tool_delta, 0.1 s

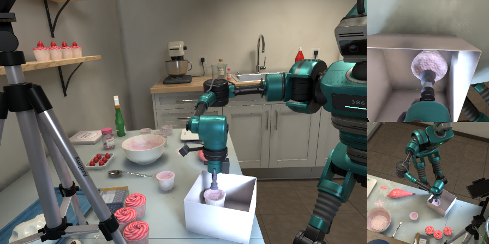R 63 404 633, -5 100 -3, 12 4 99, 40. Camera 477, -2 30 95, 100 7 0

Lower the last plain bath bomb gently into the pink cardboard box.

R510506458509511500500
